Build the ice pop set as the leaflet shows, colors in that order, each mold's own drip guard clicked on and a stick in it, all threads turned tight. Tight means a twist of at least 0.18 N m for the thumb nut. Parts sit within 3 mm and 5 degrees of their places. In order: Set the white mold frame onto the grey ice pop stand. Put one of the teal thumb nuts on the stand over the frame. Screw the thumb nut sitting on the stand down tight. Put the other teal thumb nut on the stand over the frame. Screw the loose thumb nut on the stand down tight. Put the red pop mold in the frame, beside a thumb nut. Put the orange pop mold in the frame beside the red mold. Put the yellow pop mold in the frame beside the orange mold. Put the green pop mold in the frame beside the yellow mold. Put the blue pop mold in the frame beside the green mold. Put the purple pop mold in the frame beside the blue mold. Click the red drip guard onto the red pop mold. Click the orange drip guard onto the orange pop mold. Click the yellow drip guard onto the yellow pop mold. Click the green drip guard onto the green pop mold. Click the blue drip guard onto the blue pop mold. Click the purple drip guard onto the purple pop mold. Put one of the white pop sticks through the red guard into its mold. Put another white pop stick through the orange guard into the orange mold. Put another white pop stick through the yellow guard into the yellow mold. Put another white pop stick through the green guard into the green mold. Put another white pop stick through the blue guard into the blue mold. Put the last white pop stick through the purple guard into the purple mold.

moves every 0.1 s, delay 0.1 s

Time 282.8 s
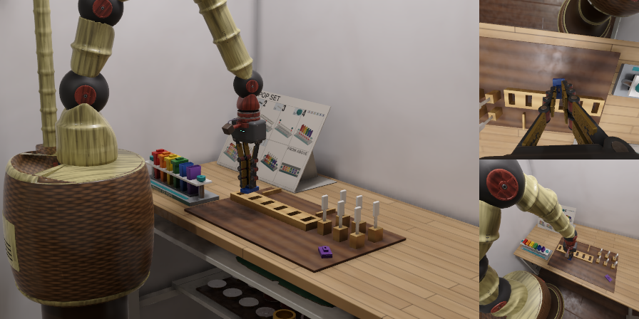C517 R503667758501600499429502570011e449506745

R461486543501504501500
R462485543501505501500
R461486543501505501500
R462485543501504501500
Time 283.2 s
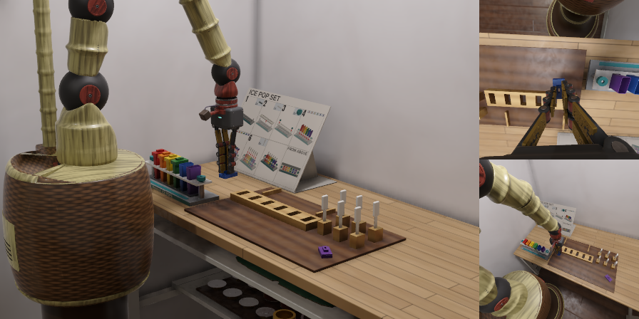C517 R488662776501600498433502575011e437502751

R462485542501504501500
R463486541502504501500
R463487540502504502500
R466489537501504502500
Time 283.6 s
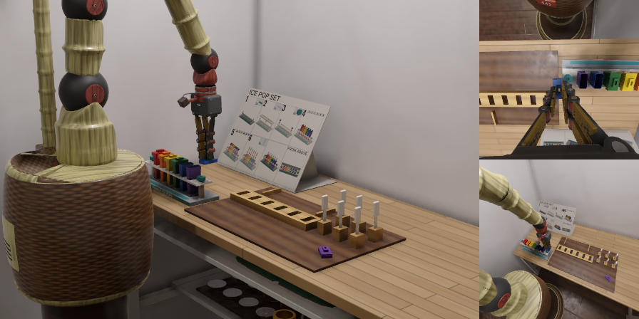C517 R472657793502600498438502578011e427499756

R470491534501503501500
R475495528501502501500
R481497522
R488500513
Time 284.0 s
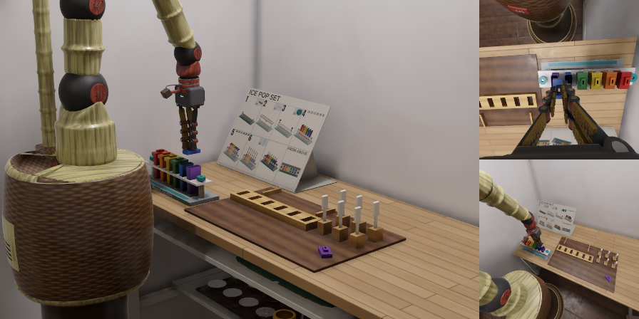C517 R461654806501600498441502580011e422499760

R494502507
R497502502
hold
R499499499
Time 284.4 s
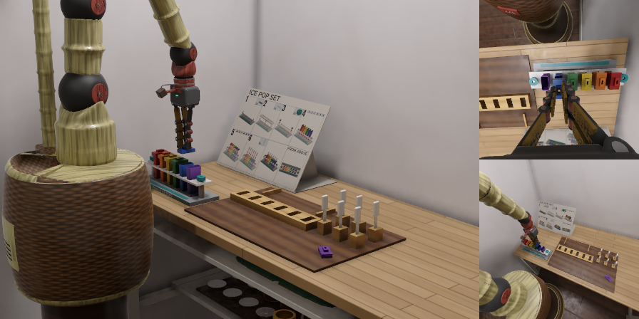C517 R459655809500600499441501580011e422500761

hold
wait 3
R501499497
hold
hold
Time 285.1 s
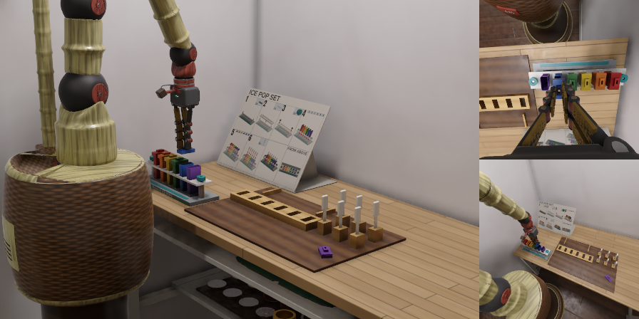C517 R459655809500600499441501580011e423500761

hold
hold
hold
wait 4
R499500496503500501500
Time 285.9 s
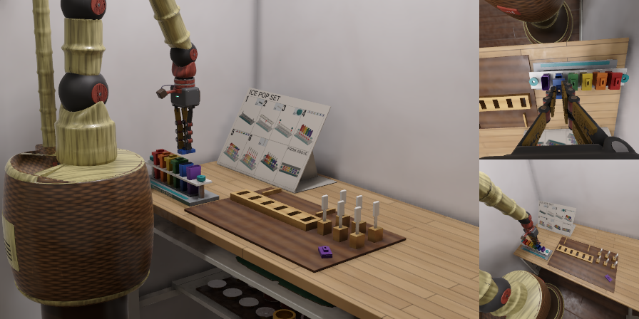C517 R459655809500600499441501580011e423500761

R499503494507500501500
R499505490511500502500
R500506490514501502500
R500508490515501502500
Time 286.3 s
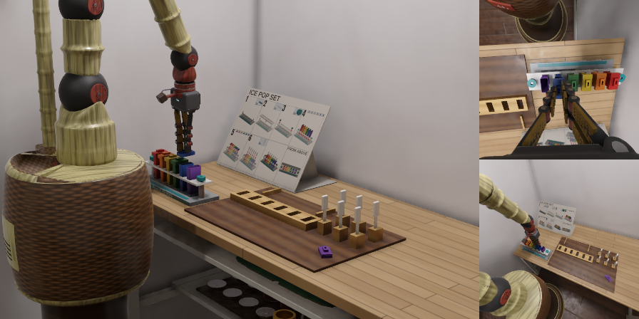C517 R458658806497599512441489580011e423500756

R501509493515501502500
R501508495512500501500
R500506498509500500500
R500504499
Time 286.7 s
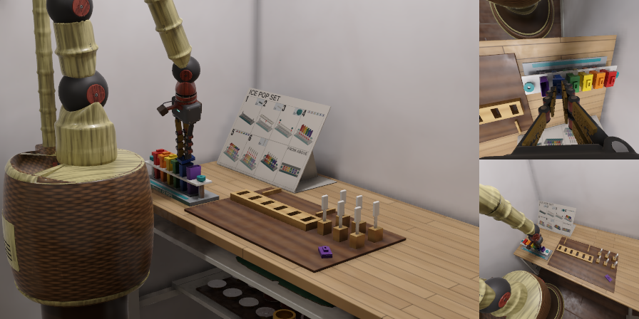C517 R459662804496596529442474577011e423504750

R499504499
R500502500
R499501500
R500499501
